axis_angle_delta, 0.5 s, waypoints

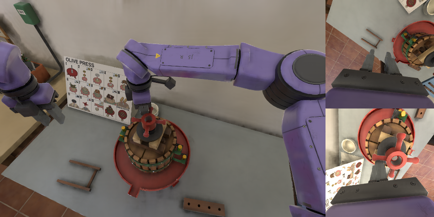R 455 66 319, 0 -1 -100, -99 -17 1, 0. L 390 332 362, 0 0 -100, 17 -98 0, 32. Base. Head 0 52. Camera 125 2 754, 62 0 -79, 0 -100 0

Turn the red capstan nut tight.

right position: -6.7 -5.2 -0.2; rotation: 0.07 -0.93 0.37 0.3; gripper: 0.0
left position: 0.0 -0.1 0.0; rotation: 0.99 0.09 0.11 0.1
base: 0.0 0.0 0.0
head: 0.1 -0.2
